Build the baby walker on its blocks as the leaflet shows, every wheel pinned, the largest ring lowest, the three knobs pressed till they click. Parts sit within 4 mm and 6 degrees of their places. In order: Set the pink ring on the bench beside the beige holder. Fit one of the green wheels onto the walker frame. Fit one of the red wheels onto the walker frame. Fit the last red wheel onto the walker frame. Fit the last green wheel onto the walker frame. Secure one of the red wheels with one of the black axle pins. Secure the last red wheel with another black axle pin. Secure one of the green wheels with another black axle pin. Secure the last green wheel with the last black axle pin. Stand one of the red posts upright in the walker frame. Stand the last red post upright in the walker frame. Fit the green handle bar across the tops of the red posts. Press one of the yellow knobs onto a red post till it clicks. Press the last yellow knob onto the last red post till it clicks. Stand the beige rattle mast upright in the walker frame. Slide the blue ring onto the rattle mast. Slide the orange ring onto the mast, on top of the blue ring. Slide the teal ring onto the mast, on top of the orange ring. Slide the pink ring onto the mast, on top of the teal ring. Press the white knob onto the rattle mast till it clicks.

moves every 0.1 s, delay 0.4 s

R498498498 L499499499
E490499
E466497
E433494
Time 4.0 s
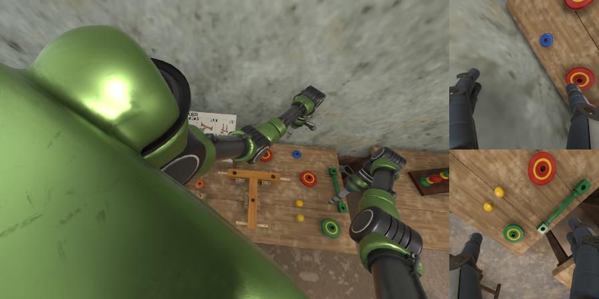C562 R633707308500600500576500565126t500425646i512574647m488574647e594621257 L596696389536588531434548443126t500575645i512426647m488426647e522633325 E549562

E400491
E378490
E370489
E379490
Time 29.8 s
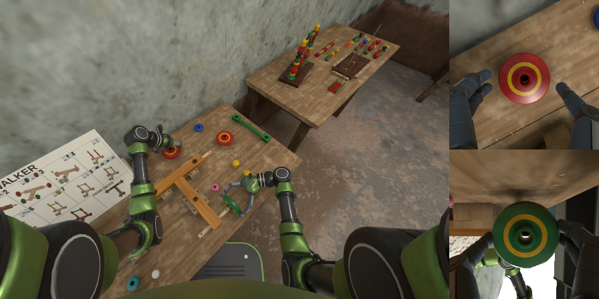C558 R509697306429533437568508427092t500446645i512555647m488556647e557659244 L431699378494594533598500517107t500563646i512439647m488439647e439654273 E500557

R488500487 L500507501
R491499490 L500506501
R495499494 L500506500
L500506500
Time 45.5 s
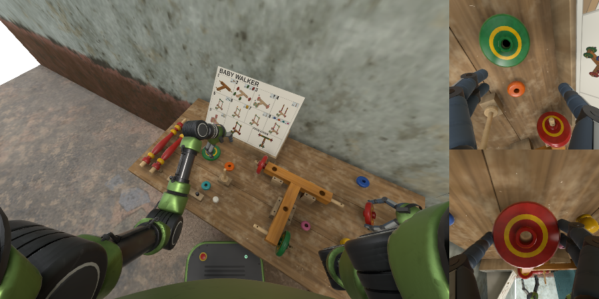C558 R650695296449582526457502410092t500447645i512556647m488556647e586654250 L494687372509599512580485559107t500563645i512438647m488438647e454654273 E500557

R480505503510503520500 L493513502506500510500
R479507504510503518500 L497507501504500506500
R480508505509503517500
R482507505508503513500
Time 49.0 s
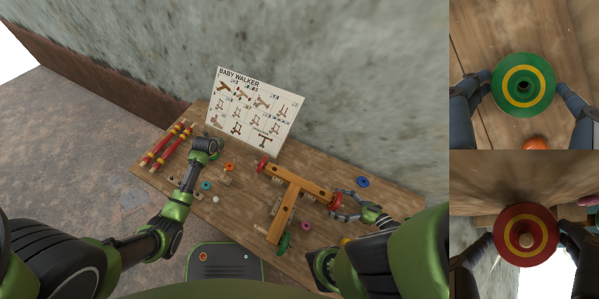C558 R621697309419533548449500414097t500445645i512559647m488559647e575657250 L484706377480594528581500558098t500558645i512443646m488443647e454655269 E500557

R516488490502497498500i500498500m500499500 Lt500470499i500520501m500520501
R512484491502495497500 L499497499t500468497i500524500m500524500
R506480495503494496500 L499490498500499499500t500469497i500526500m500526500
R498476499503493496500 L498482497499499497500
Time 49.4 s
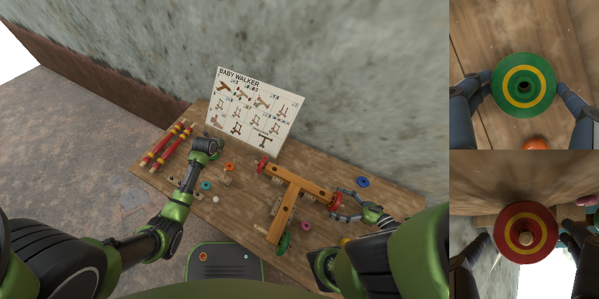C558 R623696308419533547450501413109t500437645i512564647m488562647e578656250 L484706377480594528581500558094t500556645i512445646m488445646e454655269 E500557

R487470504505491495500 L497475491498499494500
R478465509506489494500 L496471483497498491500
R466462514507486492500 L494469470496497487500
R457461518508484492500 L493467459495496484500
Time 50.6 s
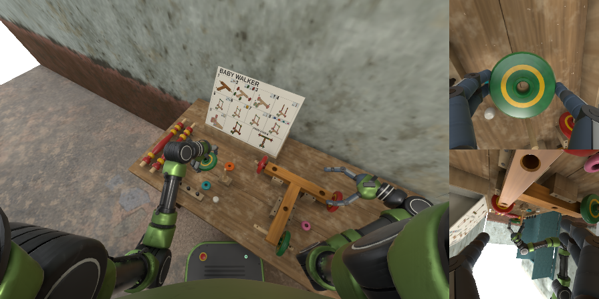C558 R596667318414548517496527404108t500437645i512562647m488562647e568658252 L481683347516598513571479568092t500553645i512445646m488444646e447659247 E500557

R435497512508481492500 L520498451486497483500
R435500510507482492500 L525505455485497484500
R434502509507482492500 L530512459485498484500
R434503507507482492500 L532518463484498484500
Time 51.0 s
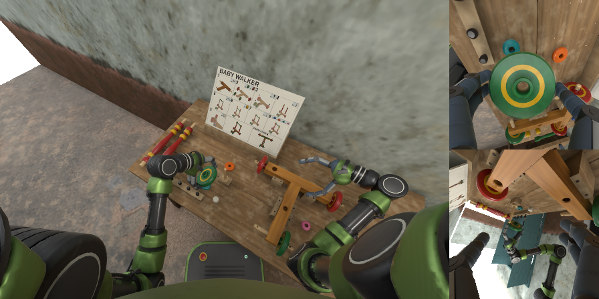C558 R574663323417556502522535409108t500437645i512562647m488562647e562659250 L484677327537593500562475575092t500553645i512445646m488444646e445658232 E500557

R434505506507481492500 L533523467484499483500
R434506505507481492500 L533525471484500483500
R434507504506481492500 L533526473484501483500
R434507503506481492500 L533525475484501483500
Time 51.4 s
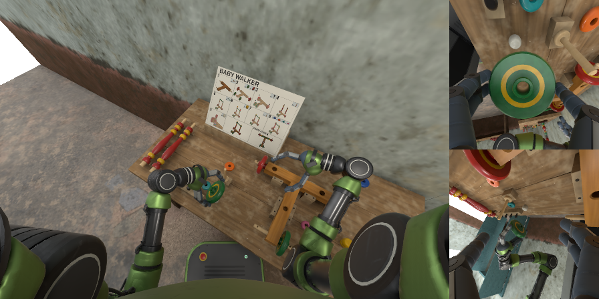C558 R551663327425565488546539420108t500437645i512562647m488562647e558659248 L495680312555582485554478581092t500553645i512445646m488444646e443656222 E500557

R434507503506482491500 L533524476484501483500
R434508502506482491500 L533522477485502483500
R434509502506482491500 L532519479486503484500
R434510501506481491500 L529515481488503486500
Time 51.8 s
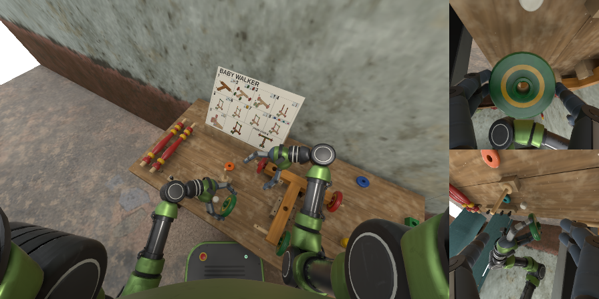C558 R527666328437574476568538437108t500437645i512562647m488562647e558659250 L507689301570565470551484585092t500553645i512445646m488444646e441655219 E500557

R434511500506481490500 L524509485490503489500
R434512500506481490500 L517505489493502491500
R434514499506482490500 L510501494
R435516499506482490500
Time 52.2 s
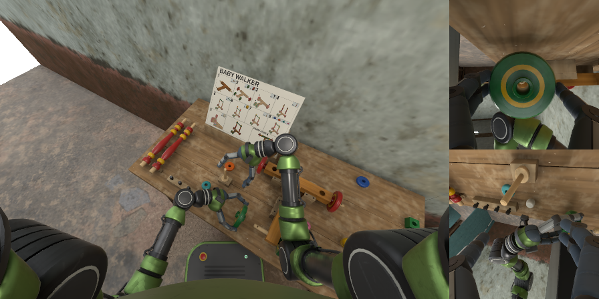C558 R504669328452582469584533458108t500437645i512562647m488562647e556658258 L519696293579543458551490585092t500553645i512445646m488444646e438655222 E500557

R438520498506482489500
R442523497505483489500 L500500499
R451524497505485491500
R462524497504488492500
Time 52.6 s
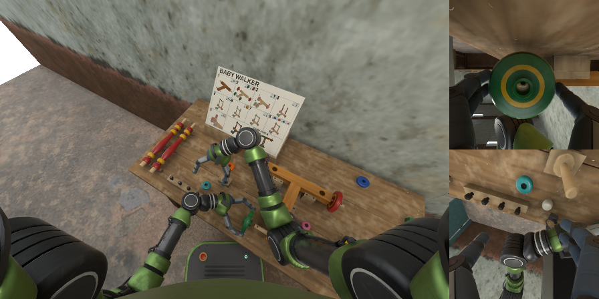C558 R481674328471589466595523481108t500437645i512562647m488562647e547655269 L524697290582534454552491585092t500553645i512445646m488444646e438656224 E500557

R476523497504491494500
R487520497503493496500
R495513497502496498500
R499506499501498499500
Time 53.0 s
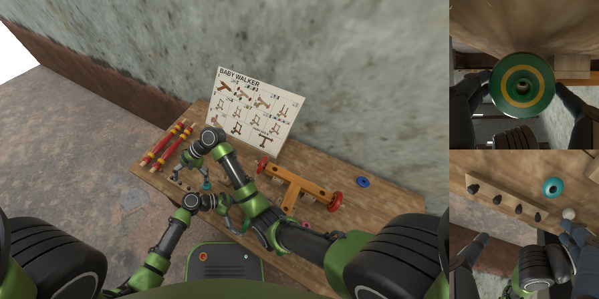C558 R464683327490594467599511501108t500437645i512562647m488562647e536651277 L524697290582534454552491585092t500553645i512445646m488444646e438656224 E500557

hold
hold
hold
hold
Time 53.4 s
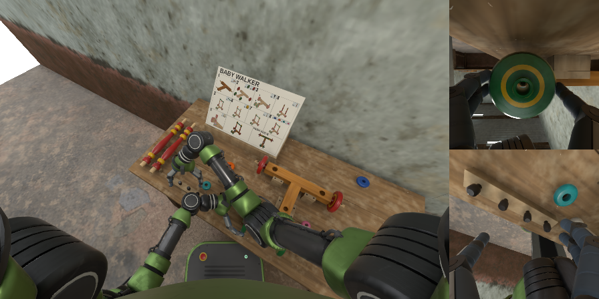C558 R460688326496595468599507508108t500437645i512562647m488562647e532650278 L524697290582534454552491585092t500553645i512445646m488444646e438656224 E500557

hold
R501499498 L502500499
hold
hold
R501500499
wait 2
R501501499t500509501i500492500m500492500 L503499498
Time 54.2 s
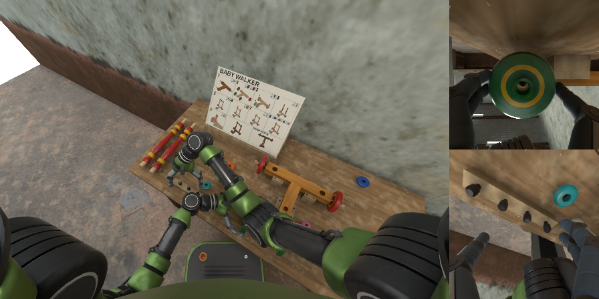C558 R460688326496595469599507508108t500437645i512562647m488562647e532650278 L525697290582534454552491585092t500553645i512445646m488444646e438656224 E500557

R501503499t500513501i500489500m500489500 L505499497500499500500
R501504499t500512500i500489500m500489500 L507499496
R501504499t500511500i500489500m500489500 L508499495
R501504500501500500500t500511500i500488500m500488500 L511499493
R501504500t500511500i500488500m500488500 L514499491
R501504499t500511500i500488500m500488500 L519499488
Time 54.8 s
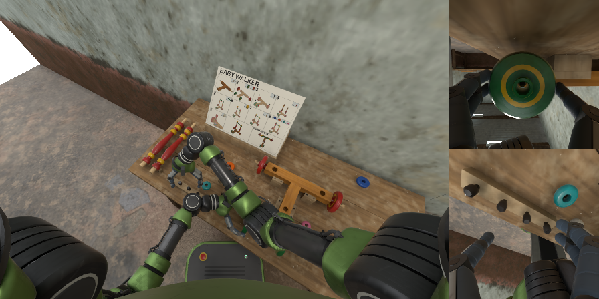C558 R460690326496595468599507508087t500448646i512552647m488552647e533650277 L526697290582534454551491585092t500553645i512445646m488444646e437656224 E500557

R501504499t500512500i500488500m500488500 L522499486
R501504499t500512500i500488500m500488500 L522499486
R500504499t500513500i500488500m500488500 L519500488
R500504499t500508500 L515500491
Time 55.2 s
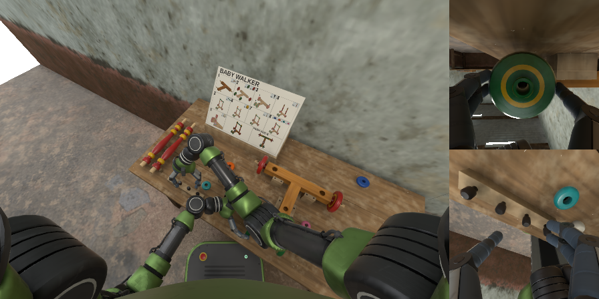C558 R461691326496595469599507508060t500461646i512538647m488538647e533650277 L531697287582534454551491585092t500553645i512444646m488444646e435656225 E500557

R500504499t500508498i500494499m500494499 L511499493
R501504499t500504500i500497500m500497500 L507499495
R501504499t500506498i500495499m500496499
R501504499t500513495i500489497m500489497
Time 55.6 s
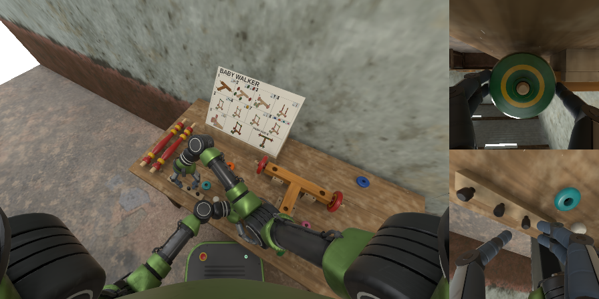C558 R461693326496595469599507508032t500476646i512525647m488525647e533650277 L537697283582534454551491585092t500553645i512444646m488444646e433656227 E500557

R501504499t500502500i500498500m500498500
R501504499t500506499i500495499m500495499
R500504499t500493503i500503502m500503502
R500504499i500503501
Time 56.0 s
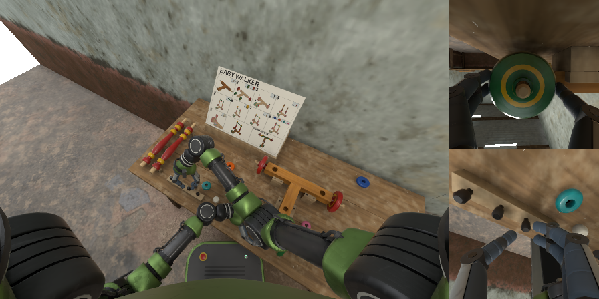C558 R461695326496595469599507508017t500484643i512518646m488519646e533650277 L539697282582534454551491586092t500553645i512444646m488444646e432656227 E500557

R500503499m500503501
R500503499
R500503499
R501503498
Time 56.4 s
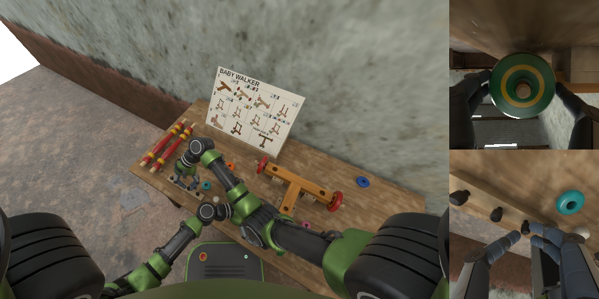C558 R461696326496595469599507508018t500482645i512518646m488518646e533650277 L539697282582534454551491585092t500553645i512444646m488444646e432656227 E500557

R501503498
hold
R500502499
hold
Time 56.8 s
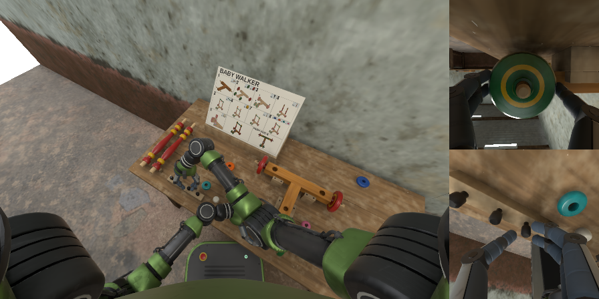C558 R461698326496595469599507508022t500480645i512519647m488519647e533650276 L539697282582534454551491585092t500553645i512444646m488444646e432656227 E500557

hold
hold
R501501499t500504500i500496500m500496500 L501500499t500478499i500520500m500520500
R501502499t500505500i500495500m500495500 Lt500492501i500507501m500507501
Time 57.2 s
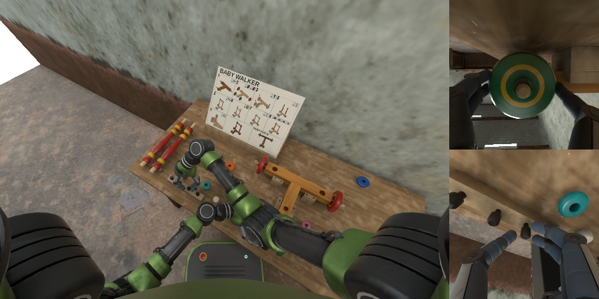C558 R461699326496595469599507508022t500480645i512519647m488519647e533650276 L539697282582534454551491585092t500553645i512444646m488444646e432656227 E500557

R501502499501501499500t500505500i500495500m500495500 Lt500501500i500499500m500499500
Rt500505500i500495500m500495500 Lt500502500i500498500m500498500
Rt500505500i500495500m500495500 Lt500503500i500497500m500497500
R501500499500500500500t500505500i500495500m500495500 Lt500503500i500496500m500496500
Rt500501500i500499500m500499500 Lt500507500i500494500m500494500
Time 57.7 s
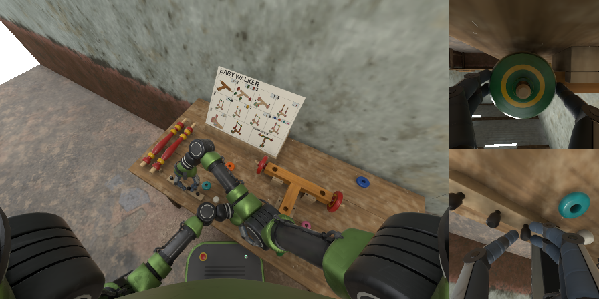C558 R461699326496595469599507508014t500484645i512515647m488515647e534650276 L539697282582534454551491585095t500555645i512443647m488443646e432656227 E500557

R501498499t500504498i500497499m500497499 Li500497500m500498500
R500492499t500507496i500495497m500495497 Lt500504500i500499500
R500484499t500509496i500493497m500493497 Li500501500
R500478499
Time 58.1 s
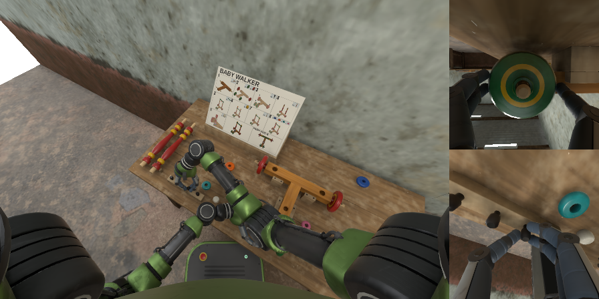C558 R461699326497595470600506508008t500487646i512512647m488512647e533651276 L539697282582534454551491585104t500559645i512439647m488438646e432656228 E500557

R502476499500501500500 L500499500
R506476499501504500500 L499499500
R514476500501507500500
R526475500502511500500
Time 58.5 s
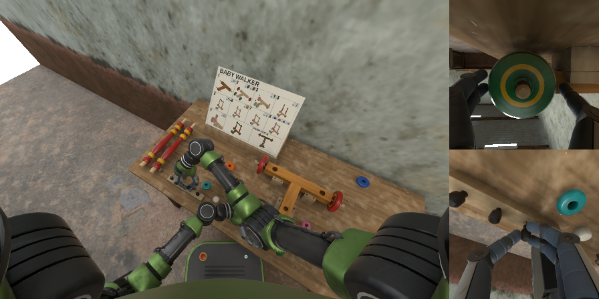C558 R461695326497595470600506508006t500488645i512512646m488511646e533650276 L539697282582534454551491585108t500563645i512438647m488438646e432656227 E500557

R538474499502514499500
R550474498502517499500 L500499500501500501500
R558476498502519499500 L497498501
R563478497502521499500 L491496504
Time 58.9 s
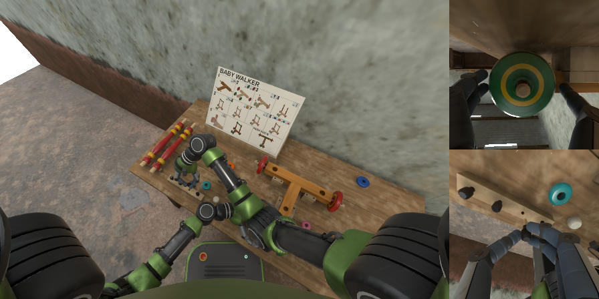C558 R465686326494596472600506500006t500489645i512512646m488511646e536652274 L539697282582534454551491585108t500563645i512438647m488438646e432656227 E500557

R565481497502521498500 L485493508501500501500
R565484496501521498500 L476490513503501502500
R565486495501520497500 L469487517505502503500
R566488494501520497500 L464486521506502505500
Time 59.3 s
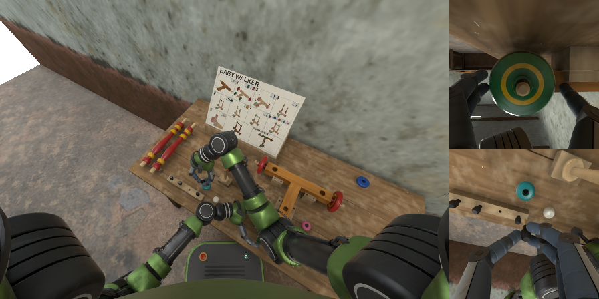C558 R484678326489596476597506477006t500489645i512512646m488511646e546656265 L537696283582535455551491585108t500563645i512438647m488438646e432656227 E500557

R566489492501520497500 L461487523507502506500
R567490491500521498500 L459488524508502506500
R567491490500521498500 L458489525508502507500
R566493490500520498500 L457490526508502507500
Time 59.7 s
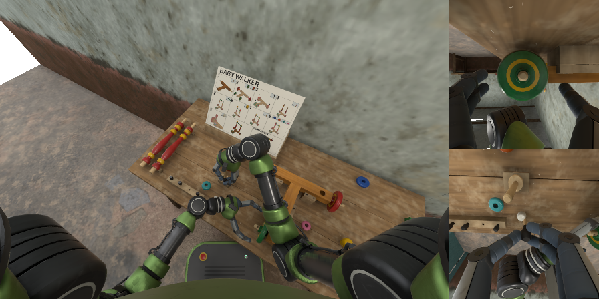C558 R507672325485597481588504453006t500489645i512512646m488511646e554658254 L527692289580540455553488584108t500563645i512438647m488438646e435655223 E500557

R566494489500520498500 L457491527508502508500
R566495488499520498500 L456492527509501509500
R566495488499520498500 L456493526509501509500
R566495487499520499500 L456494526509501510500
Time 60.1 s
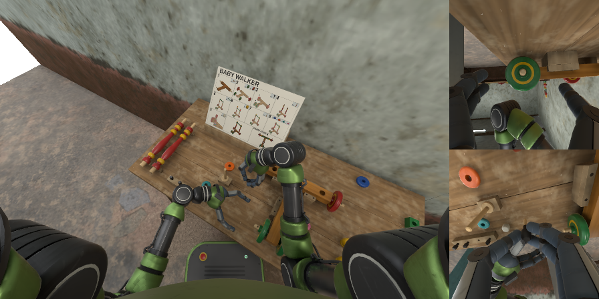C558 R531669322482597486573504432006t500489645i512512646m488511646e557659243 L512688298576550458555485582108t500563645i512438647m488438646e441656223 E500557

R566496487499520499500 L456495526509501510500
R567496486499520499500 L456495526508501511500
R567497487499519499500 L456495525508501511500
R567496487499519499500 L456495525508501512500
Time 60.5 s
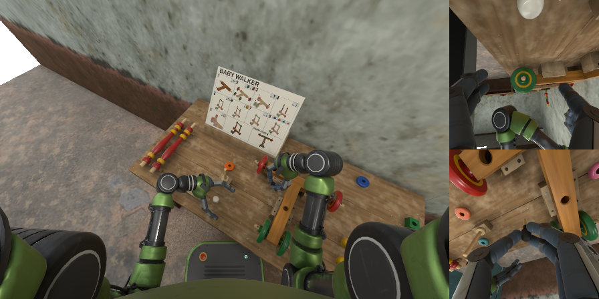C558 R554667318480597490554503416006t500489645i512512646m488511646e555658238 L496686308569562463558482579108t500563645i512438647m488438646e446657228 E500557

R567496487499519500500 L456495524508501512500
R567496487499520500500 L455496524508501512500
R567496487498520500500 L455496524508501512500
R566496488498519500500 L456496524507501513500
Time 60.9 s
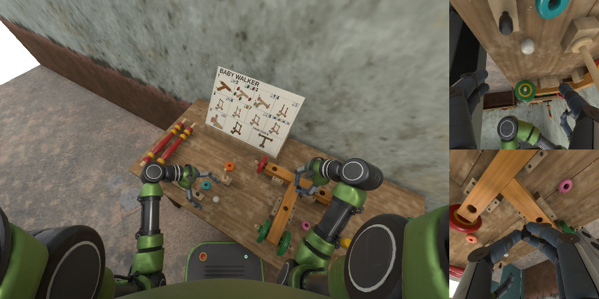C558 R578666313478597494532502405006t500489645i512512646m488511646e554659241 L480685317560574470561482577108t500563645i512438647m488438646e448658236 E500557

R564496490499518501500 L456497524506500513500
R557500492500516501500 L456499523506500513500
R549504494500514501500 L457500522505501512500
R537511496499512500500 L461502520504501511500
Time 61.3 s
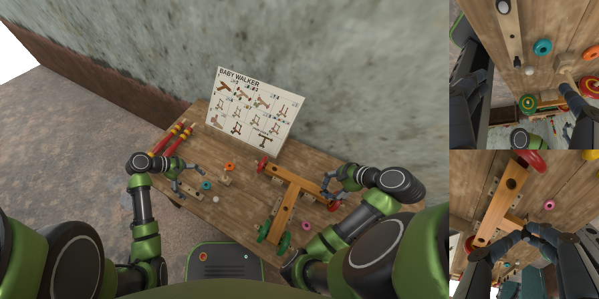C558 R601664309475597499508501400006t500489645i512512646m488511646e560659248 L464684326548585477564484575108t500563645i512438647m488438646e447659244 E500557

R528518498500511500500 L466504518503501510500
R519527499500511500500 L473506514503501509500
R514533499500511501500 L478507511502501507500
R508533498500510501500 L485508507502501505500
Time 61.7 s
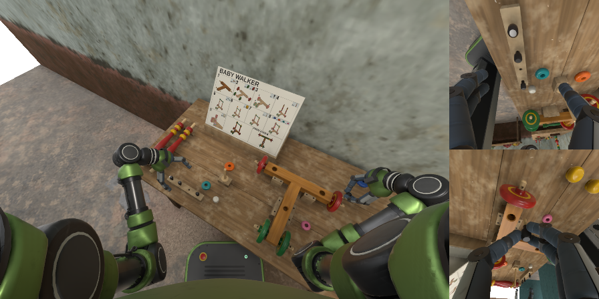C558 R619665307474596503490500401006t500489645i512512646m488511646e568658252 L448684334535592482567489574108t500563645i512438647m488438646e444658253 E500557

R504529498500508500500 L491508504501500504500
R501518499501505500500 L496506501
hold
hold
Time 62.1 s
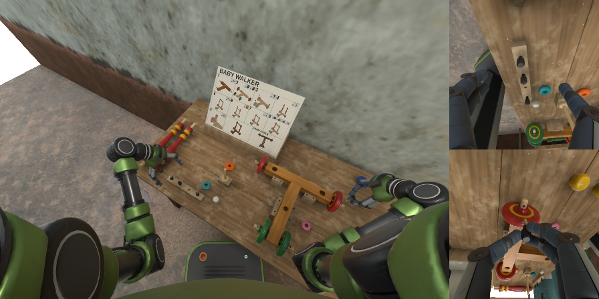C558 R625676307473596506476500403006t500489645i512512646m488511646e566658250 L439687339526595484568493573108t500563645i512438647m488438646e442658257 E500557

hold
hold
hold
R499499499 L499499499
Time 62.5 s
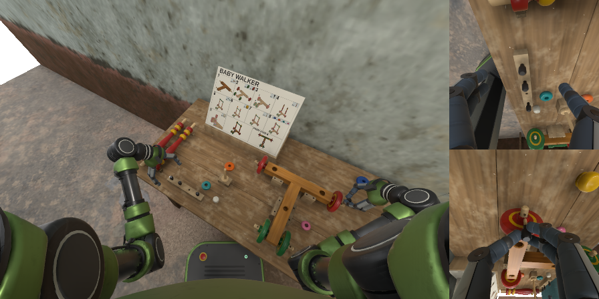C558 R625681307473596508472500404006t500489645i512512646m488511646e564658249 L438689340524596485568494573108t500563645i512438647m488438646e442658257 E500557

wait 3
R500503500 L499501499t500495500i500504500m500505500
R501507500 L500503499t500487500i500512500m500513500
R501509499 L500505499t500487500i500512500m500513500
R501508499t500507498i500492497m500493497 L501505499t500488500i500512500m500512500
R500506499 L500504499t500488500i500512500m500512500
R500505499 L500504499500501499500t500488500i500512500m500512500
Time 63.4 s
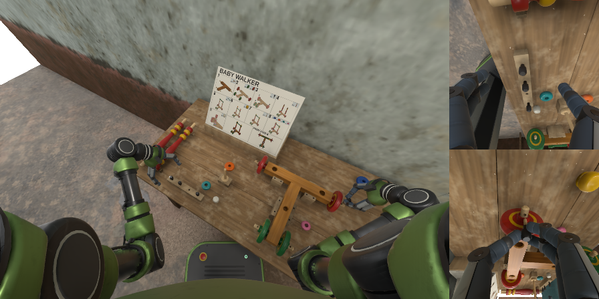C558 R625682307473596508472500404006t500489645i512512646m488511646e563658249 L438689340524596485568494573098t500558645i512443647m488444646e442658257 E500557

R499506499 L500504499t500488500i500512500m500512500
R499507500 L501504499t500488500i500512500m500512500
R499508500 L501504499t500488500i500512500m500512500
R499508499 L500505499t500488500i500512500m500512500
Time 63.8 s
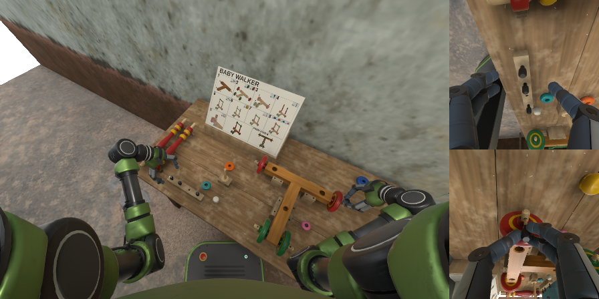C558 R626685307473596508472500404006t500488645i512512646m488511646e563659249 L438691340524596484568494573067t500542645i512458647m488459646e442658257 E500557

R500508499 L500505499t500489500i500512500m500511500
R500507499 L500505499t500497500i500502500m500502500
L500504499t500494498i500505499m500505499
R499502499 L500504499t500499500i500501500m500501500
